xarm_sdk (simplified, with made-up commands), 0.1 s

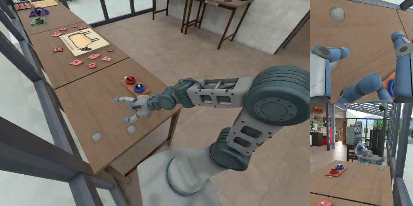R 394 167 116, 41 60 -69, 83 -56 1, 75, tips 0 -47 158, 93 0 158, 0 47 158, 24 0 98. Base. Camera 11 143 651, 59 -16 -79, -26 -96 0
arm.set_servo_cartesian([393.6, 166.6, 115.8, 179.1, -46.7, 56.7])
arm.set_gripper_position(399)
arm.move_thumb(0.0, -47.1, 157.6)
arm.move_index(93.2, 0.0, 157.6)
arm.move_middle(0.0, 47.2, 157.5)
arm.move_ring(23.5, 0.0, 98.4)
base.move(0.0, 0.0, 0.0)

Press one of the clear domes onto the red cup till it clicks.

arm.set_servo_cartesian([350.4, 181.6, 97.7, 179.8, -46.5, 60.2])
arm.move_thumb(0.0, -47.0, 157.6)
arm.move_index(93.1, 0.0, 157.6)
arm.move_middle(0.0, 47.3, 157.5)
arm.move_ring(23.4, 0.0, 99.0)
base.move(0.2, 0.0, 0.0)
